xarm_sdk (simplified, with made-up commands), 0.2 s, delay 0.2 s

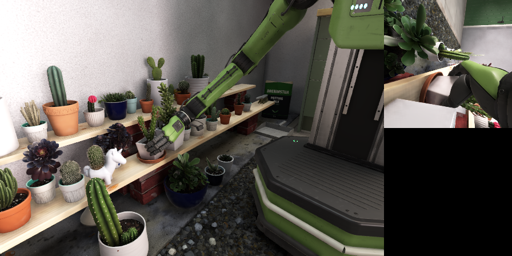R 385 -505 254, 54 -60 -59, 72 70 -5, 75, tips 16 0 126, 22 91 126, 4 89 126, -12 89 122. Camera 751 155 594, -60 -72 -34, -77 64 0
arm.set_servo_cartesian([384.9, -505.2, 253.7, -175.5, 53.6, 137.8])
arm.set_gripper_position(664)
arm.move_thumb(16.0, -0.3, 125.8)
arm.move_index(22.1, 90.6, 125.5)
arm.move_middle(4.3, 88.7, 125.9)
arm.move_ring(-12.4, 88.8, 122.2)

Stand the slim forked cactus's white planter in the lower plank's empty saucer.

arm.set_servo_cartesian([385.4, -505.1, 254.1, -175.4, 53.6, 137.9])
arm.set_gripper_position(764)
arm.move_thumb(15.0, -6.2, 124.9)
arm.move_index(21.9, 98.5, 125.8)
arm.move_middle(4.3, 97.0, 125.5)
arm.move_ring(-12.4, 97.3, 122.3)
